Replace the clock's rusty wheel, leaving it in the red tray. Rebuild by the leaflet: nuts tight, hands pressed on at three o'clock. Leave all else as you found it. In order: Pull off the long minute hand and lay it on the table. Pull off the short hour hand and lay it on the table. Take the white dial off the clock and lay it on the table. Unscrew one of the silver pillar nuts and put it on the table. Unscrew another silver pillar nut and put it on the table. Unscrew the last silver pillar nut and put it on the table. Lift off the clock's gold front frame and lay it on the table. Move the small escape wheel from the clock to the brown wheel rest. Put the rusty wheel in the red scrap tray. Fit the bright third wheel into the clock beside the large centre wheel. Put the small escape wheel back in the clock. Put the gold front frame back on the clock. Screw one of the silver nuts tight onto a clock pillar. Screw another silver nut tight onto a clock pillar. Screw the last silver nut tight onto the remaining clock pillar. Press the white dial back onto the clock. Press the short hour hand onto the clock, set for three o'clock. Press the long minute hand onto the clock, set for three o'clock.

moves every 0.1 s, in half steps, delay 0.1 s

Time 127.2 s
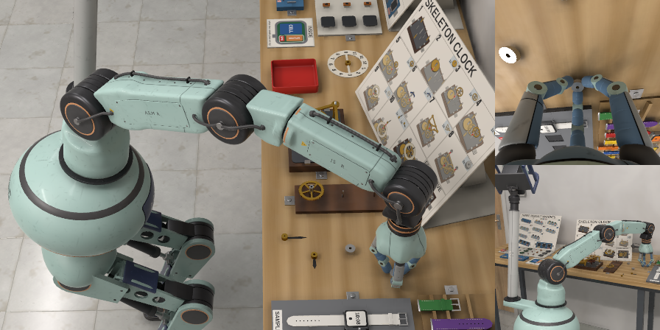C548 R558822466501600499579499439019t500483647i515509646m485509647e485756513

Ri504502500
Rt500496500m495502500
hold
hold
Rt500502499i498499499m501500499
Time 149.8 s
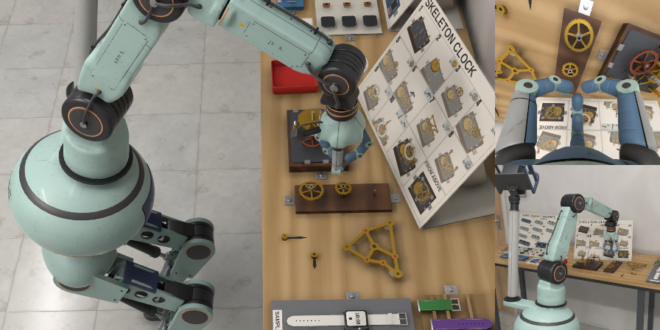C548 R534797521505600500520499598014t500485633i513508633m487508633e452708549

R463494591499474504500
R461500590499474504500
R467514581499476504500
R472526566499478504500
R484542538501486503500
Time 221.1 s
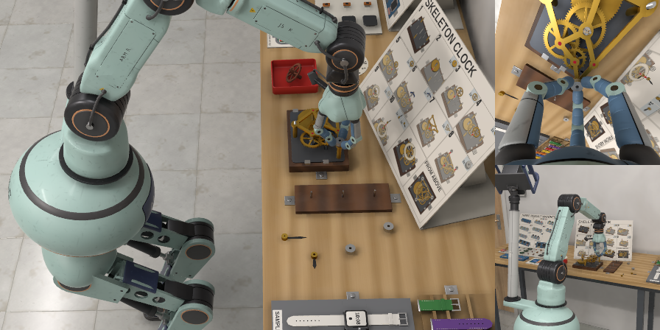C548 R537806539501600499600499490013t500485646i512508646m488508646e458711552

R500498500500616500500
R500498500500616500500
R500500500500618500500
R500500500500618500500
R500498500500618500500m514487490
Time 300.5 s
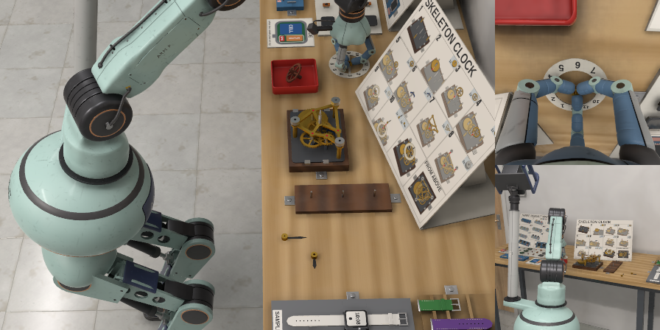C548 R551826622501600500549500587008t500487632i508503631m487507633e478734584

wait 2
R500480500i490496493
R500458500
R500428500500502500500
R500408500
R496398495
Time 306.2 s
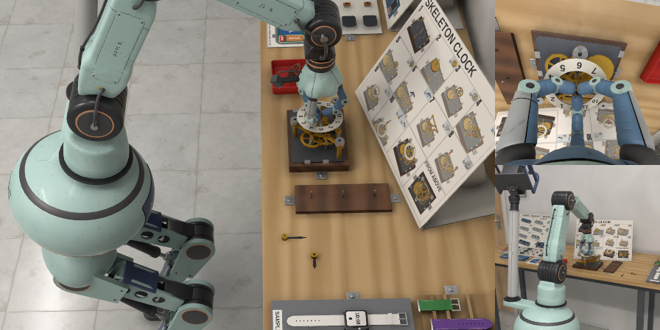C548 R527806556501600500541500591008t500488632i507504632m487507633e449706557

hold
Rm517492485
hold
Rt500504497i496500498m510496493
Rt500500501i499500500m501500500
Rt500498500i502501500m498501500
Rt500496500i503502500m496502500
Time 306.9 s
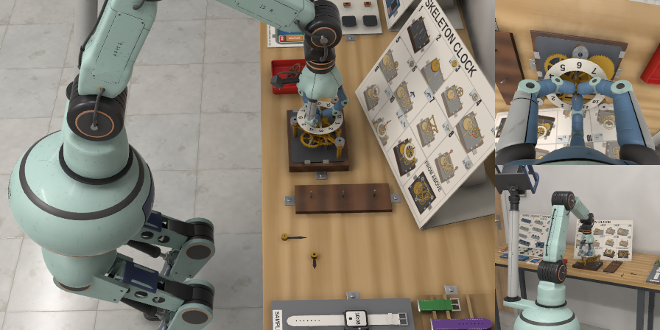C548 R527806556501600500541500591009t500487632i508504632m486508633e449706556

hold
hold
Ri504502500m502499500
Ri504502500
hold
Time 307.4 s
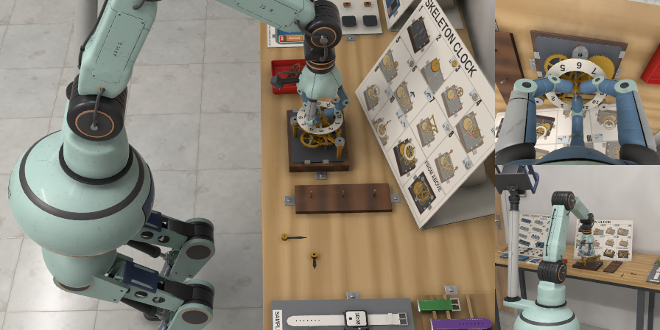C548 R527806556501600500541500591016t500484632i513507632m485509633e449706557

Rt500500501
hold
hold
R504490498m501500499
R506482494t500505500i496498500m505497499
R505488496
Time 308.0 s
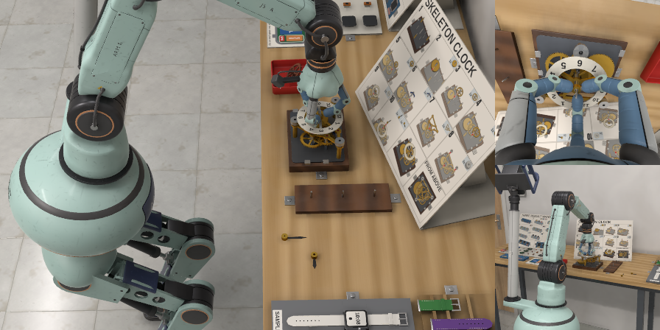C548 R528804556501600500541500591015t500485633i514508632m486508633e449706556

Rt500505500i496498500m504497500
Rt500505500i496498500m504498500
Rt500505500i496498500m504498500
Rt500505500i496498500m504498500
R500498500t500500499i496498500m504497500
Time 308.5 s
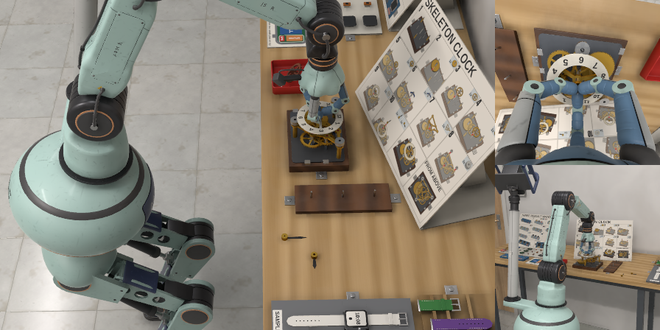C548 R528804555501600500541500591001t500492633i508504633m493504633e449706556

Rt500501499i499500499m501499499
R500502500t500502498i498499498m502499498
R500508500
R500512500t500502499i499499499
R500514500
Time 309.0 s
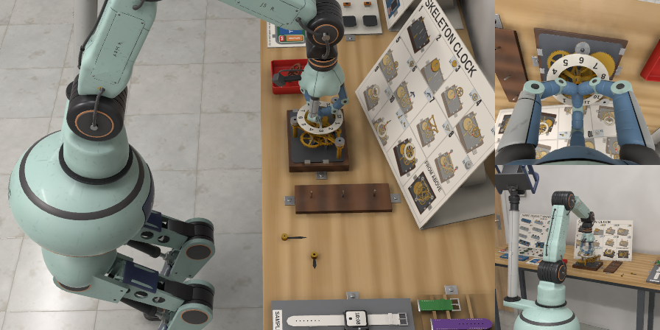C548 R528804555501600500541500591000t500493632i507504632m493504633e449706556

R500518500
R500520500
R500524500
R500530500
R500534500
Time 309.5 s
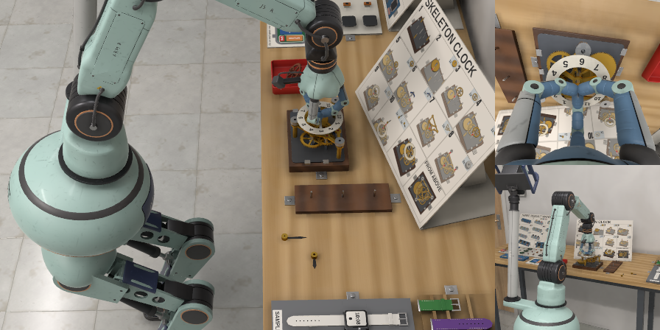C548 R528805555502600500541500591001t500493630i508505630m493505631e449706556

hold
Ri498499501m501499500
R499522502t500500501i499500501
R499510502t500499500i501500500m499500500
R499500502t500497501i502501501m498501501
R500490500
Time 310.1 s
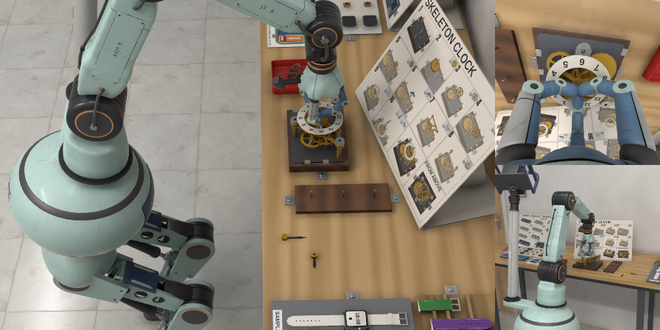C548 R528805555501600500541500591002t500492630i508505630m492505630e449706556

R500488500t500499500
Rt500499500i499500500
Rt500498501i501500501m499501501
Rt500497502i501501502m498501501
R500496500500502500500t500492502i506504502m493503501
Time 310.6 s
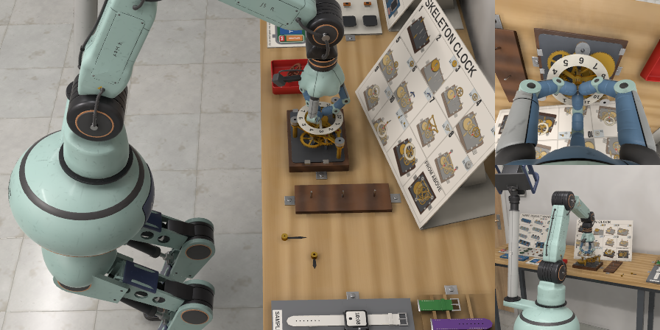C548 R528804555501600500541500591008t500488632i510506632m490506632e449706556

R500476493500516500500i506504501m494503501
R499458480500536500500t500494501
R496466456500568500500
R493484435500596500500t500499500m499501500
R493496425500608500500
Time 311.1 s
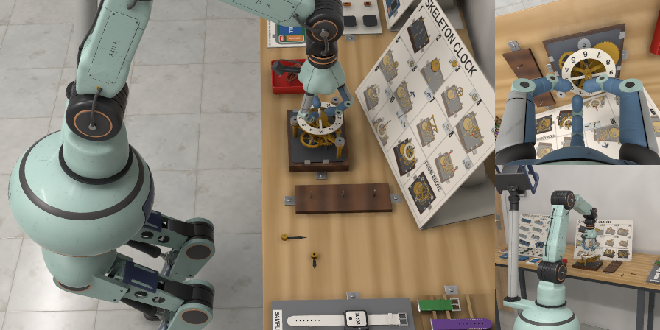C548 R527797547501600500579499561021t500481633i516509632m484509633e446705555

R491500424500612500500
R492500427500610500500
R493500425499610502500
R493500425499610502500
R493502425498610499500
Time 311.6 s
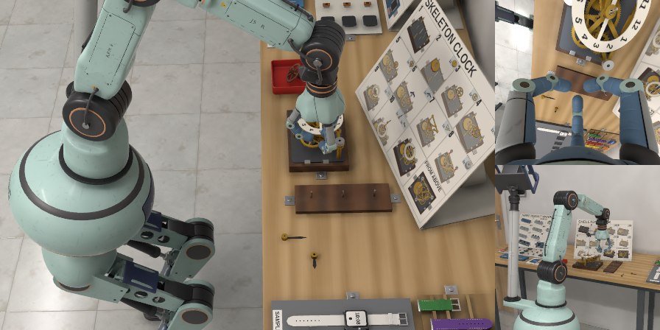C548 R525797525501600500591500459022t500481633i516510632m484510632e447705550

R493500425498608499500
R491500424499610502500
R492502427499610502500
R493500428500610500500
R492500427500610500500
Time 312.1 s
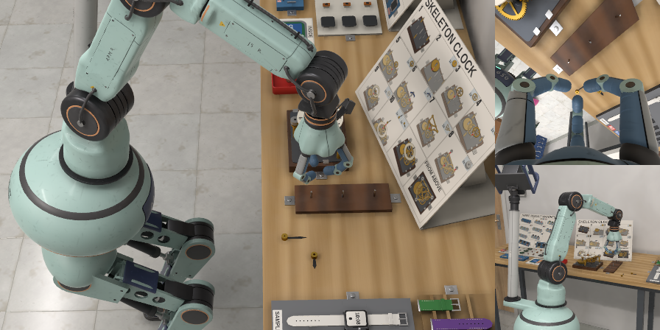C548 R523797505501600500510500401022t500481633i516510632m484510632e450707544

R491500424499612502500
R493502425497612501500
R492508427497610501500
R493522432500610500500
R494538441500610500500
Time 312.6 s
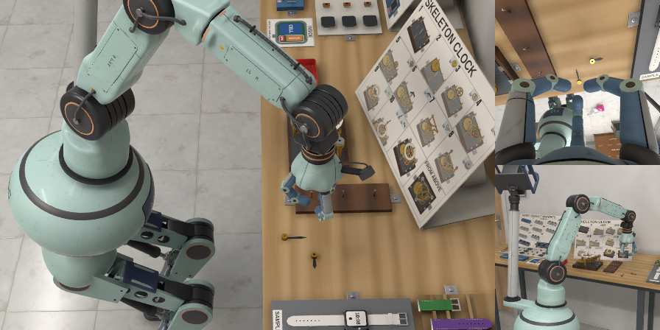C548 R520799485501600500418501443022t500481633i516510632m484510632e455712535

R495556461499610502500
R499566480499610502500
R500570493497608501500
R498564499497596501500
R499540502500560500500
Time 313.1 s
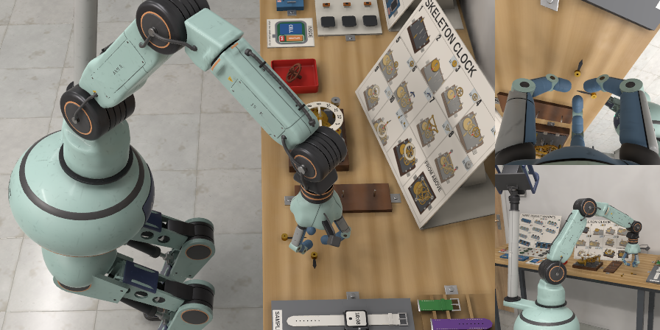C548 R520817479500600500410500544022t500481633i516510632m484510632e460717530

hold
hold
R500500500
hold
hold
R500516500
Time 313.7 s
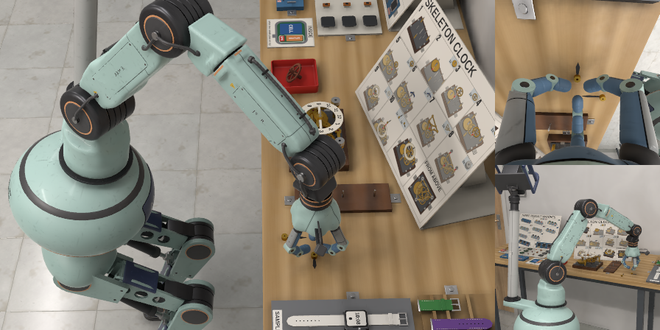C548 R520818479501600500412501547022t500481633i516510632m484510632e461717529

R500530500
R502532501
R500524500
R500520500
R500516500
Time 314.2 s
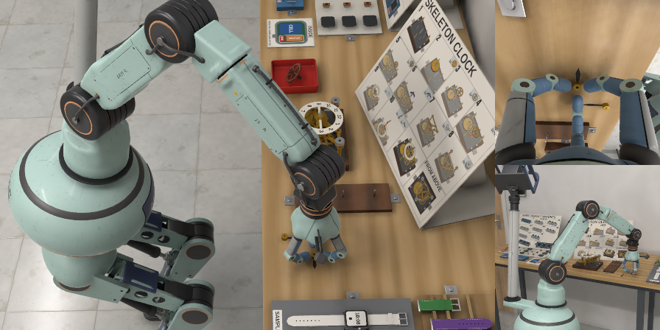C548 R520825479501600500412501547022t500481633i516510632m484510632e463720527

hold
R500502500
Rt500505500i496497500m504497500
hold
Rt500505500m504497500
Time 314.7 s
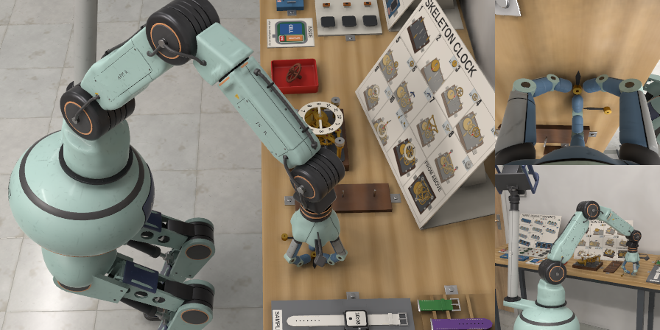C548 R520826479501600500412501547015t500485633i514508632m486508633e463720527

Rt500504500i496498500m504498500
Rt500504500i496498500m504498500
Rt500499500i498499500m502499500
Rt500504497i494497495m506497495
Rt500509493i488493489m512493489
Rt500513490i484491485m517491485
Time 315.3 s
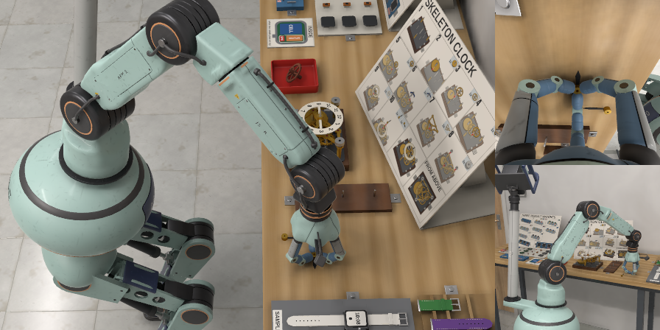C548 R520826479501600500412501547008t500488632i510506632m490506632e463720527

Rt500512491i485491487m515491487
Rt500511492
hold
hold
R500482500500482500500
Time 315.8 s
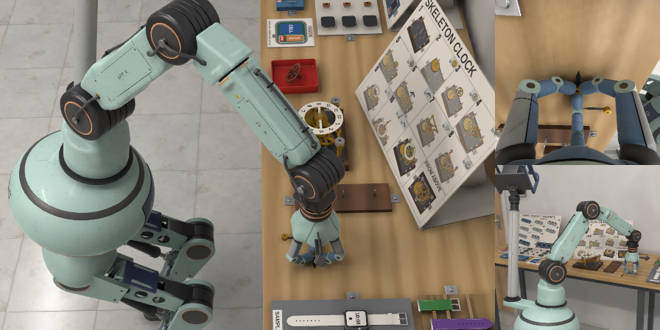C548 R520826479501600500411501545007t500488632i510506631m490506631e463720527

R500462500498460499500
R500448500498430499500
R500444500500406500500
R500442500502396501500
R500442500500394500500
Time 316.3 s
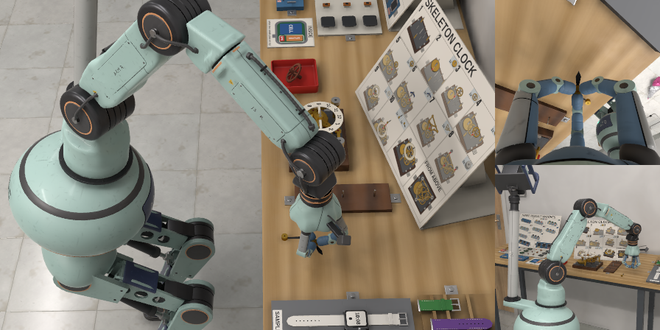C548 R520811479501600500405501469007t500488632i510506631m490506631e459716530

R499442504500392500500
R500442510500392500500
R503448524500394500500
R504458537500394500500
R505470547500392500500
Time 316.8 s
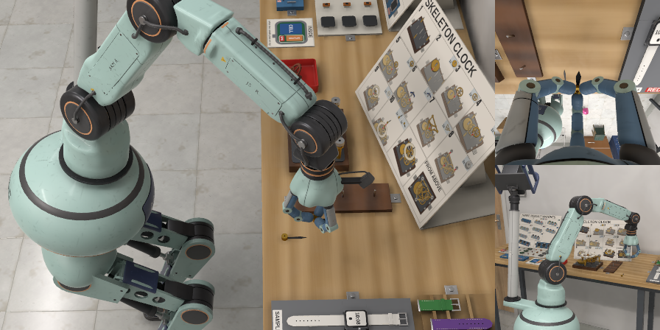C548 R520798484501600499468500405007t500488632i510506631m490506631e455711535

R506484552500394500500
R507494558500394500500
R506498559502394501500
R506500559502394501500
R507500561500392500500
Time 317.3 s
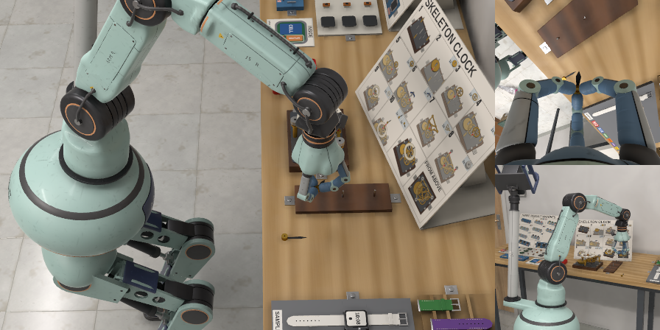C548 R522796500501600499564499423007t500488632i510506631m490506631e451708543

R506500559500394500500
R506500559500394500500
R507500558502396501500
R507500558502394501500
R507500558501394498500i485490487m515491488
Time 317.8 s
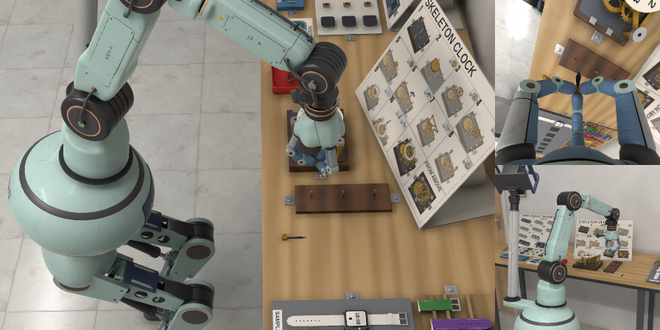C548 R524796516501600499599500514007t500488632i510506631m490506631e448706548

R506500559501394498500
R506500559500394500500
R507500558500392500500
R507500558502394501500
R506500559502394501500
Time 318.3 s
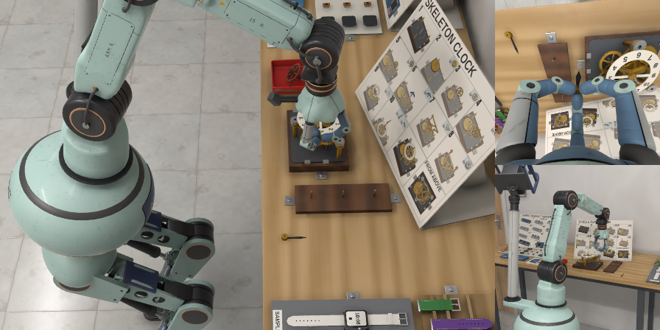C548 R526796532501600500539500592007t500488632i510506632m490505632e446705552

R507500561500394500500
R506500559500396500500
R506500559500392500500
R507502558500392500500
R506510555502396501500
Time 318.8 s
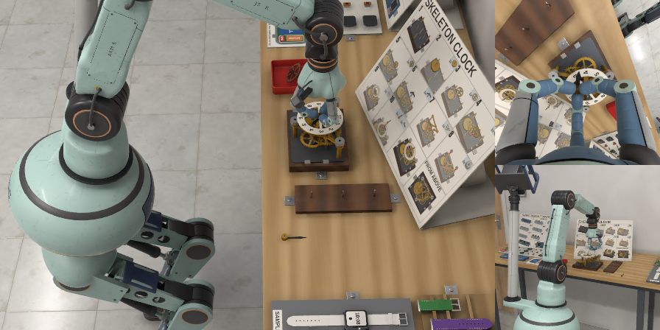C548 R527796549501600499441501581007t500488632i510506632m490505632e446705555

R504516548502406501500
R503512528501442498500i486489487
R502504508501480498500
hold
hold
